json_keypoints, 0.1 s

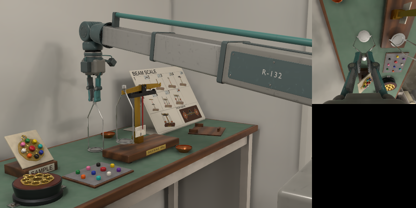R 933 -180 194, 0 0 -100, -100 0 0, 14. Base. Camera -23 765 385, 58 -80 -16, -81 -59 0
{"arm": {"points": [933.4, -180.0, 314.4, 950.1, -180.2, 194.4, 916.5, -180.3, 194.4]}, "base": [0.0, 0.0, 0.000]}

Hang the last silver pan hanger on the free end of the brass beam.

{"arm": {"points": [933.3, -180.0, 318.4, 943.3, -180.2, 198.4, 923.3, -180.3, 198.4]}, "base": [-0.1, 0.0, 0.000]}
